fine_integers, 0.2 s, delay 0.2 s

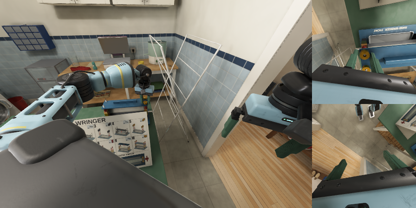R 347 -116 1193, 0 0 -100, 0 100 0, 110. L 561 350 1000, -1 1 -100, -26 97 1, 35. Base. Head 27 40. Camera 107 39 1440, 68 35 -64, 45 -89 0
34706,-11589,119260,-22,-31402,-7,11000,56140,34999,99981,4043,-31067,-153,3525,0,0,0,4713,6974

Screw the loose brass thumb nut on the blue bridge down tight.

34613,-11605,119282,-18,-31409,-8,11000,56037,34935,100005,16407,-26760,-194,3525,-18,4,2,4711,6965
